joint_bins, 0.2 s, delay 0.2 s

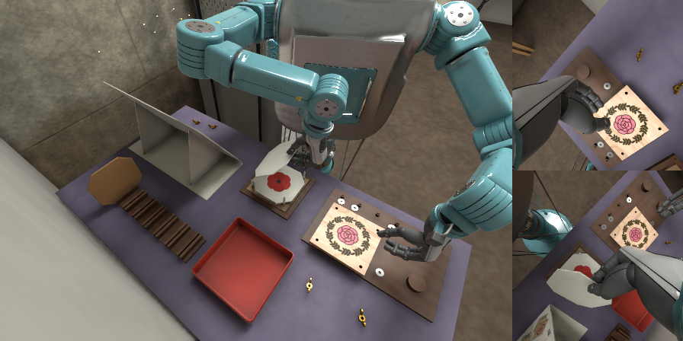R joints 106 17 -102 105 99 -87 19, 366 -85 169, -27 -66 -70, 27 64 -72, 0, tips 15 37 125, 21 50 125, 4 53 125. L joints 63 32 -50 81 68 -101 105, 524 168 96, -28 -67 -68, -26 -63 73, 24, tips 15 -27 125, 21 -66 125, 4 -66 125. Torso joints 301. Base. Camera 830 -54 656, -61 -18 -77, -25 97 -3

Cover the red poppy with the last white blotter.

120 124 119 127 113 134 141 0 128 128 128 128 128 128 128 127 127 128 128 128 128 128 128 128 64 128 128 128 128 128 128 128 128 128 128 128 128 128
